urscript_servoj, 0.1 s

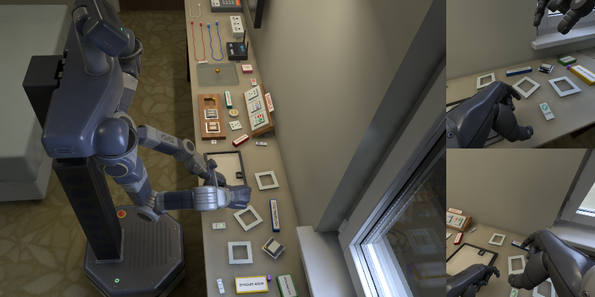R joints 2 16 26 118 36 -104 0, 434 -201 239, 0 53 -85, 100 0 0, 40, tips 15 9 124, 15 85 125, 6 43 74, -10 40 66, -22 39 60. L joints -91 81 137 96 3 -34 -66, 385 -125 76, 2 -50 -87, -100 -2 -1, 42, tips 15 -8 124, 15 -86 125, 6 -44 74, -10 -41 66, -21 -39 59. Torso joints 625. Base. Camera 257 -897 1327, 11 63 -77, 99 -11 6
servoj([0.0276, 0.2746, 0.4592, 2.0638, 0.6208, -1.8197, 0.0060]) # right
rq_move(148) # right
set_thumb([0.015, 0.009, 0.124]) # right
set_index([0.015, 0.085, 0.125]) # right
set_middle([0.006, 0.043, 0.074]) # right
set_ring([-0.010, 0.040, 0.066]) # right
set_little([-0.022, 0.039, 0.060]) # right
servoj([-1.5797, 1.4220, 2.3934, 1.6684, 0.0553, -0.5998, -1.1604]) # left
rq_move(144) # left
set_thumb([0.015, -0.008, 0.124]) # left
set_index([0.015, -0.086, 0.125]) # left
set_middle([0.006, -0.044, 0.074]) # left
set_ring([-0.010, -0.041, 0.066]) # left
set_little([-0.021, -0.039, 0.059]) # left
set_torso([0.625])
set_base([0.000, 0.000, 0.0000])

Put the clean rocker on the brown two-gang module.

servoj([0.0377, 0.2831, 0.4645, 2.0548, 0.6247, -1.8284, -0.0047]) # right
rq_move(149) # right
set_index([0.015, 0.084, 0.125]) # right
set_middle([0.006, 0.043, 0.075]) # right
servoj([-1.5598, 1.4171, 2.3949, 1.5561, 0.0496, -0.5143, -1.1767]) # left
set_thumb([0.015, -0.009, 0.124]) # left
set_torso([0.626])
set_base([0.000, 0.000, -0.0001])
